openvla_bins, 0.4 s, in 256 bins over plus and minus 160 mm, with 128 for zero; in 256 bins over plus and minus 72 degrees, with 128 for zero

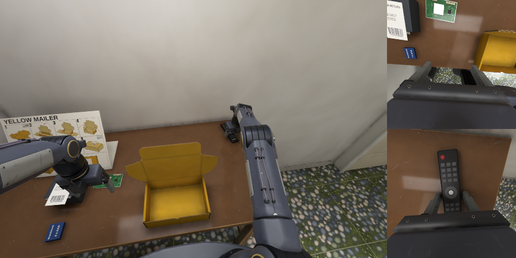R 227 30 1029, -8 53 85, 94 -23 23, 56. L -332 208 573, 0 71 71, 99 -10 10, 100. Base. Camera 766, 0 -71 -71

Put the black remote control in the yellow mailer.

128 127 128 128 128 128 110 128 128 128 128 128 128 233 128 128 128
